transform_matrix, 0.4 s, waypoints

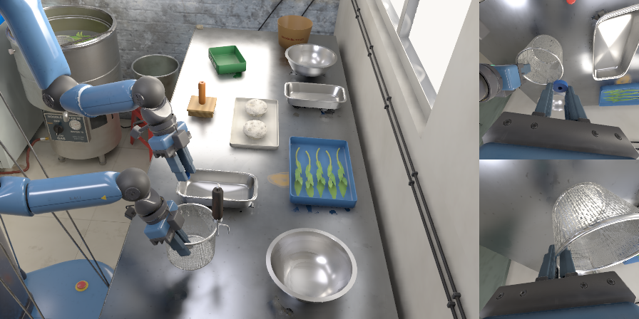R 547 -136 894, 49 -4 -87, 16 99 5, 10. L 531 1 1021, 39 -19 -90, 44 90 0, 25. Base. Camera 697 -864 1796, -3 77 -64, 100 7 4
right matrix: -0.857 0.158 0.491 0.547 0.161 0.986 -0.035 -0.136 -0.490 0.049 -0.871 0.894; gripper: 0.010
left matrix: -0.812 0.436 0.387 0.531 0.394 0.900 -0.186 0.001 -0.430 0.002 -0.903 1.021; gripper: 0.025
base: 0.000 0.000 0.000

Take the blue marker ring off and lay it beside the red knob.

right matrix: -0.856 0.157 0.493 0.547 0.156 0.987 -0.045 -0.136 -0.493 0.038 -0.869 0.894; gripper: 0.000
left matrix: -0.864 0.293 0.411 0.481 0.265 0.956 -0.125 0.044 -0.429 0.001 -0.903 0.875; gripper: 0.000
